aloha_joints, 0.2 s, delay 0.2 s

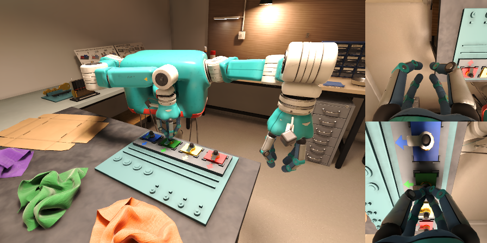R joints 103 4 -69 71 92 -93 -30, 395 127 866, 0 1 -100, -47 88 1, 0, tips 0 -6 124, 8 0 125, 0 7 123, -7 0 125. L joints 89 64 -61 55 -90 104 -51, 582 446 945, 2 -1 -100, 47 -88 2, 24, tips 0 19 123, 19 0 123, 0 -18 124, -19 0 123. Torso joints 305. Base. Camera 954 319 1221, -86 -22 -46, -23 97 -3
[1.548, 1.113, -1.058, 0.961, -1.574, 1.809, -0.892, 0.19, 0.000, 0.019, 0.123, 0.019, 0.000, 0.123, 0.000, -0.018, 0.124, -0.019, 0.000, 0.123, 1.805, 0.077, -1.212, 1.240, 1.613, -1.618, -0.532, 0.00, 0.000, -0.006, 0.124, 0.008, 0.000, 0.125, 0.000, 0.007, 0.123, -0.007, 0.000, 0.125, 0.305, 0.000, 0.000, 0.000]

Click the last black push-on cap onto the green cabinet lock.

[1.550, 1.114, -1.058, 0.962, -1.574, 1.811, -0.892, 0.19, 0.000, 0.019, 0.123, 0.018, 0.000, 0.123, 0.000, -0.019, 0.123, -0.019, 0.000, 0.123, 1.816, 0.079, -1.200, 1.239, 1.623, -1.636, -0.531, 0.00, 0.000, 0.002, 0.120, -0.005, 0.000, 0.118, 0.000, -0.002, 0.119, 0.006, 0.000, 0.118, 0.305, 0.000, 0.000, 0.000]
